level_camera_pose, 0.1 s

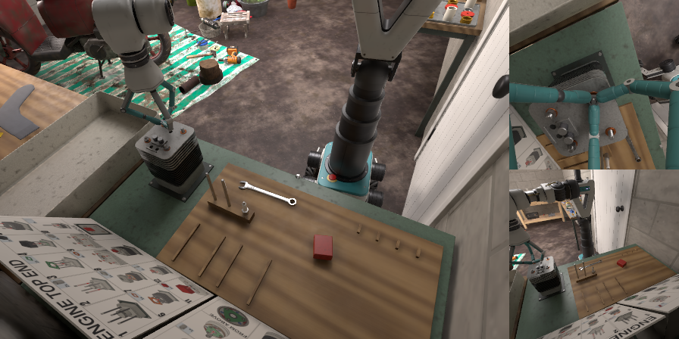R -280 513 567, 0 100 0, 99 0 14, 8, tips 0 -11 166, 9 5 166, -9 5 166. Base. Camera 662, -6 78 62, 100 7 0
R430628392500600500599500514008t500500500i500500500m500500500 B500500500

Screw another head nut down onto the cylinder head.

R430628392500600500588500453000t500509495i489494493m512493493
